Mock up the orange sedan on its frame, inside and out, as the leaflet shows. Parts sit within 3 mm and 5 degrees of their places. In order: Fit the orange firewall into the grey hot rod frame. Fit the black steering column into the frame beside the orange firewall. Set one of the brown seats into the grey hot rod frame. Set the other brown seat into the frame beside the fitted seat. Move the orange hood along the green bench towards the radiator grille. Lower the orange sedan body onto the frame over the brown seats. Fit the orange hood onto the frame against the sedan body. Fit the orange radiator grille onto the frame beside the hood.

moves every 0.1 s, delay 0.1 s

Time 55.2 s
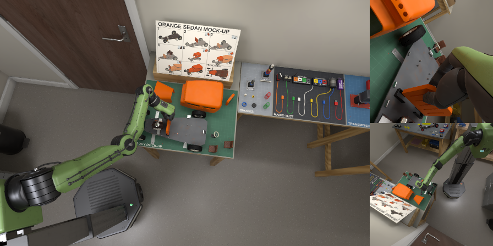C575 R477814337502589454599492488000t516538624i516558625m506545563r490543555e432759291

hold
R500500501500500501500
R500502501
R499503501500500502500
hold
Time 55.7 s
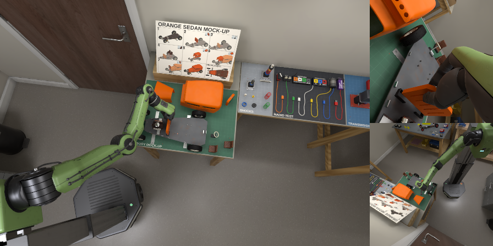C575 R477814338501589454599493488000t516538624i516558625m506545563r490543555e432758292

R500501500
R500503499
R500504499
R500504500
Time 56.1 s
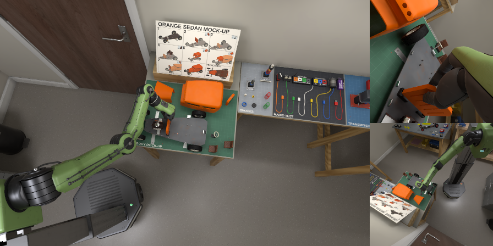C575 R476816338500589454599494488000t516538624i516558625m506545563r490543555e431759293

R500504500
R499504500501500500500
R499504500
hold
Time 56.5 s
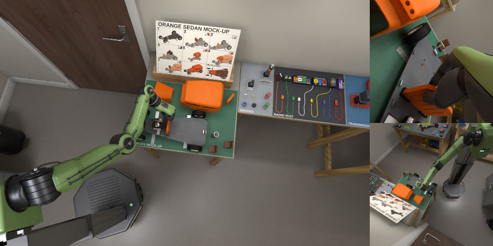C575 R476817338499589455599495488000t516538624i516558625m506545563r490543555e431759293

hold
R500500500
hold
Rt501506498i500495498
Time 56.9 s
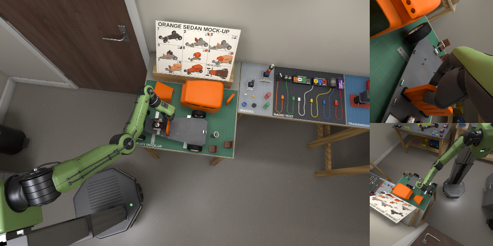C575 R476818338500589455599495488000t515538624i516558625m506545563r490543555e431759292

Rt501500500i500499500
Rt500498500i500501500
Rt500497500i500502500
Rt500497500i500504500
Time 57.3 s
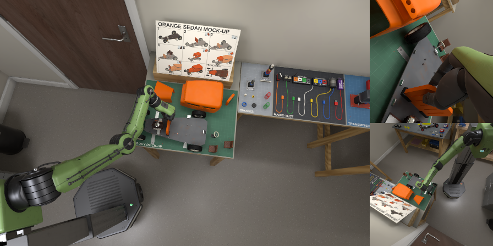C575 R476818338500589455599495488002t515535625i516559625m506545563r490543555e431759292

Rt500492500i499508500m500500502r500499503
Ri499505500m500497504r500498506
Rm500499507r500497506
Ri500501500m500500504r500499506
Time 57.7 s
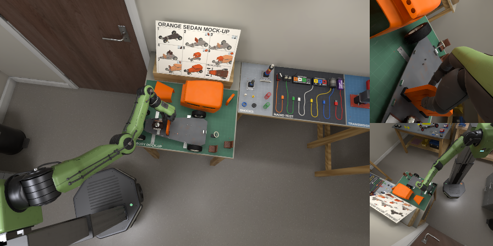C575 R476818338500589455599495488011t515528625i515566625m506543567r490540561e431759292

Rm500500503r500500505
Rm500500502
Rm500500502
Rm500500502
Rm500500502
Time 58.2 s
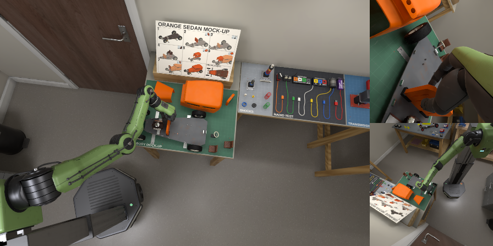C575 R476818338500589455599495488013t515527625i515567625m507543571r490540566e431759292

R500497501m500500502
R499492503m500500502
R499485505500500499500m500501502
R498481505501500498500
R496480505504498494500
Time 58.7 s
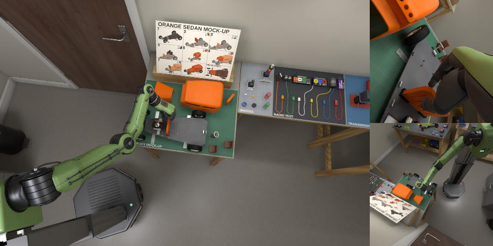C575 R476815339500590455599494488013t515527625i515567625m507543573r490540566e431758293

R494482502507497490500
R491484500509496489500
R489486499511494489500
R488487498512492489500
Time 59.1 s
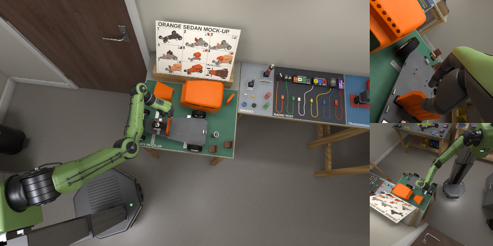C575 R474806341515593466598481492013t515527625i515567625m507544574r490540566e437759283

R487488497512491490500
R487489497512490492500
R487490497512489493500
R486489497511487494500
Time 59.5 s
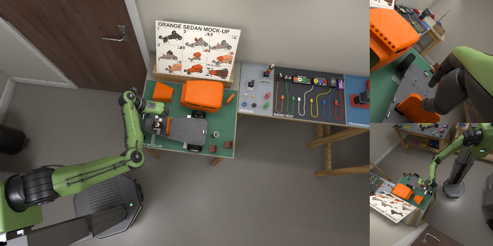C575 R469801340532594487595468501013t515527625i515567625m507544574r490540566e444757272

R485489497511486495500
R484488496510485496500
R482486496509485496500
R484488497506488498500
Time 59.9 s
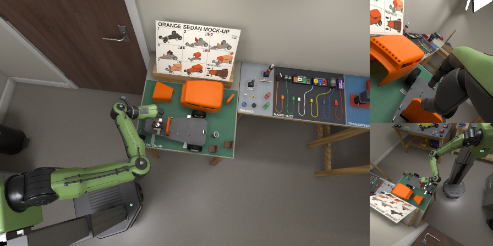C575 R463796340540591509590459515013t515527625i515567625m507544574r490540566e453747264

hold
hold
R500501501
R500500501500500500500
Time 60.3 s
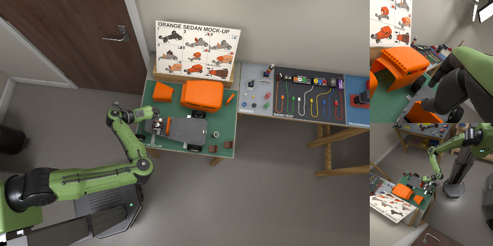C575 R460794339540590516588457521013t515527625i515567625m507544574r490540566e454745263

Rt500499500i500502500m499500501
Rt500491502i500511502m499501512
Rt500477502i501524502m498513534
Rt500467499i504531499m498543546
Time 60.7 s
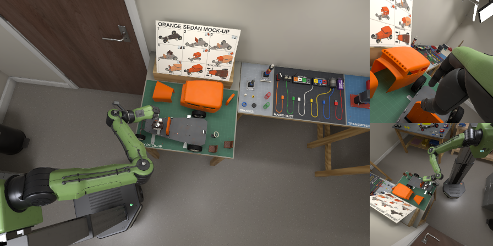C575 R460794339540590516588457521017t515525625i515571626m506543578r490540566e454745263

Rt500470497i507525497m499557536
Ri507515497m502542517
Rt500492498m502525501
Rm502510499
